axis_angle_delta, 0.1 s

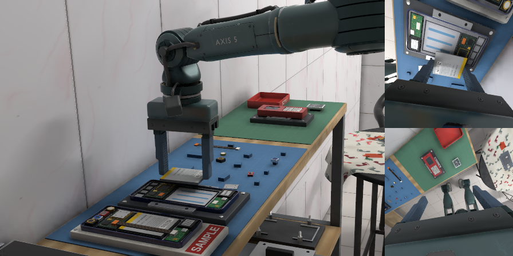R 416 30 281, 0 0 -100, 0 -100 0, 110. L 368 578 43, 0 1 -100, 94 35 0, 69. Camera -260 1240 382, 65 -71 -28, -75 -66 -4

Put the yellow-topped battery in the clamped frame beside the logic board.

right position: 0.0 0.0 0.0
left position: -1.8 1.3 -0.1; rotation: 0.00 0.00 -1.00 2.0; gripper: 6.6
